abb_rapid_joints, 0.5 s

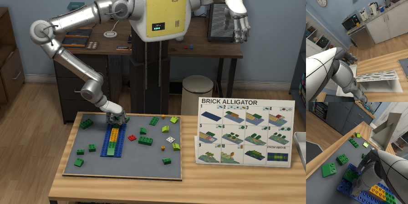R joints 12 86 -65 128 61 -17 -19, 355 -354 37, 0 0 -100, 42 91 0, 13, tips 16 30 122, 18 71 124, 7 47 80, -11 43 71. L joints 99 59 -61 125 79 -95 87, 578 96 552, 0 0 -100, -100 0 0, 104, tips 9 10 133, 25 -112 135, 6 -113 135, -11 -113 131. Torso joints 831. Base. Camera 1781 -711 1222, -76 29 -58, 36 93 1
T_ROB_R: MoveAbsJ [11.7,86.1,-65.0,127.6,61.4,-16.7,-18.6], vmax, fine, tool0;
T_ROB_R: g_MoveTo 13.0;
T_ROB_R: Set_thumb [16.3,30.1,122.4];
T_ROB_R: Set_index [18.0,71.5,123.7];
T_ROB_R: Set_middle [7.0,47.1,80.4];
T_ROB_R: Set_ring [-10.7,43.4,71.4];
T_ROB_L: MoveAbsJ [98.5,58.9,-61.3,125.3,79.4,-95.4,87.1], vmax, fine, tool0;
T_ROB_L: g_MoveTo 103.7;
T_ROB_L: Set_thumb [8.8,9.9,133.1];
T_ROB_L: Set_index [24.9,-112.5,134.8];
T_ROB_L: Set_middle [6.5,-112.6,135.3];
T_ROB_L: Set_ring [-11.4,-113.1,131.3];
Set_torso [831.1];
Set_base [0.0,0.0,0.0];

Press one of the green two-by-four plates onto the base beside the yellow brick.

T_ROB_R: MoveAbsJ [11.7,85.7,-65.2,127.2,61.4,-16.6,-18.8], vmax, fine, tool0;
T_ROB_R: g_MoveTo 0.3;
T_ROB_R: Set_thumb [17.9,39.9,122.6];
T_ROB_R: Set_index [19.2,61.9,123.9];
T_ROB_R: Set_middle [7.0,47.2,80.6];
T_ROB_R: Set_ring [-10.7,43.0,71.8];
